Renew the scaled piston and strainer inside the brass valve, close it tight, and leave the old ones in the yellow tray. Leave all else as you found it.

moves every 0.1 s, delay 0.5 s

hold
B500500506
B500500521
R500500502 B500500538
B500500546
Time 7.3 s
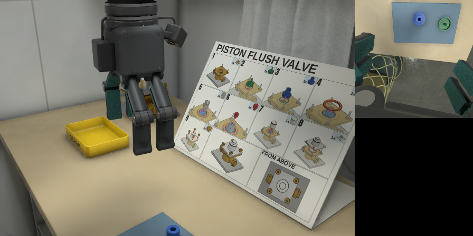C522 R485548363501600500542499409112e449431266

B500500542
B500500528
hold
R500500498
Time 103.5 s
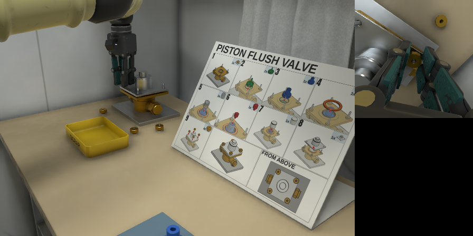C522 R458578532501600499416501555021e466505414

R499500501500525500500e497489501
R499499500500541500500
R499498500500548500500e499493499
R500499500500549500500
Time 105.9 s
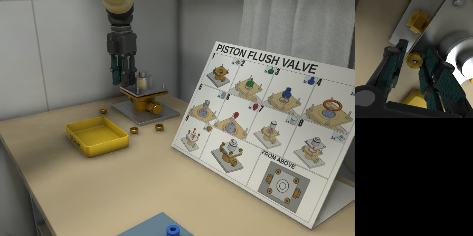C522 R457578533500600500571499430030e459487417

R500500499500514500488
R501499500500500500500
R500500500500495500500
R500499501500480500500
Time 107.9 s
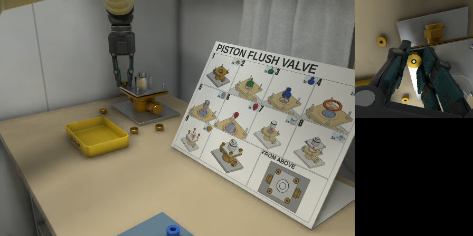C522 R458578532500600499598500520021e462493416

R500499501501448500500e505515498
R500499501501449500500e504513499
R500499501501450500500
R500499501501450500500e502507500
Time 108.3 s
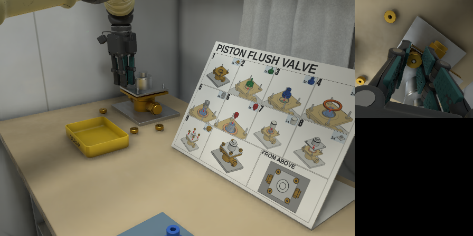C522 R458578532500600500554500584021e464497415

R500499501501450500500
R500499501501450501500e502506499
R500499501501458501500
R500499501501477500500e502506499
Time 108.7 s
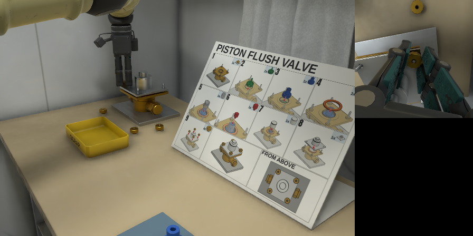C522 R458578532501600499479501598021e465502414

hold
hold
R500499501500502500510
R499499501500508500509
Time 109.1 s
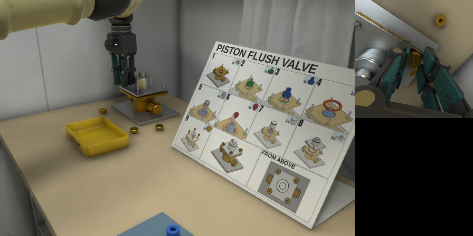C522 R458578532501600499418501557021e466504414

R499500501501525500500e498488501
R499500500500541500500
R500499500500548500500e498492501
R500499500500549500500
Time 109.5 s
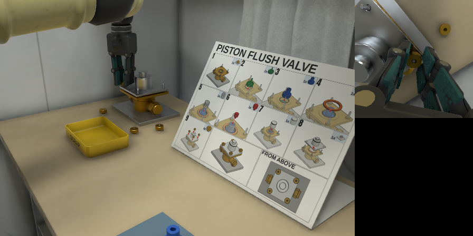C522 R458578532501600499408501539021e466506414

R501500500500550500500e499495500
R500499500500551500500
R499500500500551500500e498494501
R500499500499551500500
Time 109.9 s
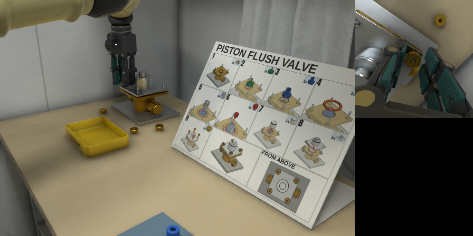C522 R457578532500600499428501570030e465502414

R500500499499551500500e497493502
R500499500500552500500
R500500500500552500500e497492501
R500499500500551500500
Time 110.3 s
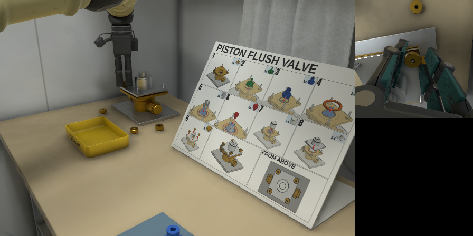C522 R457578533500600500507500600030e464498415

R500500500500551500500e497492501
R500499500500551500500
R499500500499551500500e494491503
R499499500499552500500
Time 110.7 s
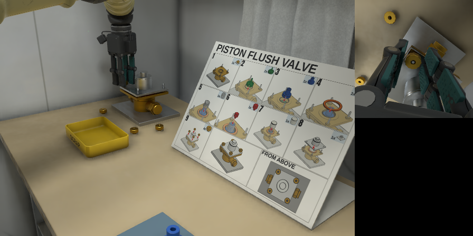C522 R457578532500600500569500572030e463495415

R500500500500552500500e495490502
R501499500500552500500
R500500499500551500500e494489502
R499499500500551500500
